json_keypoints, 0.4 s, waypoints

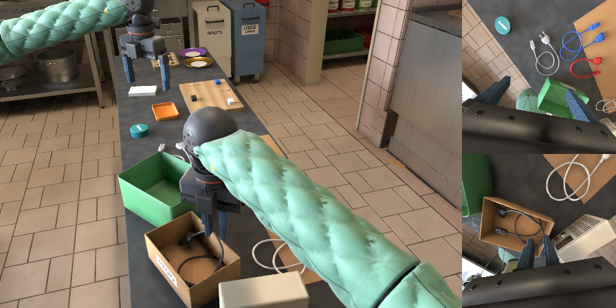R 542 -294 138, 0 0 -100, 18 -98 0, 18. L 827 85 263, 0 0 -100, 0 -100 0, 110. Camera 103 -584 645, 73 42 -54, 49 -87 -2
{"right": {"points": [541.6, -294.5, 258.1, 538.2, -275.4, 138.1, 545.1, -313.3, 138.1]}, "left": {"points": [826.8, 84.6, 382.7, 826.7, 19.9, 262.6, 826.5, 149.9, 262.9]}}

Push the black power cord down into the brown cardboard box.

{"right": {"points": [544.0, -296.3, 239.3, 542.4, -285.8, 119.4, 545.9, -306.0, 119.3]}, "left": {"points": [826.9, 84.5, 382.7, 826.9, 19.7, 262.6, 826.7, 149.7, 262.8]}}
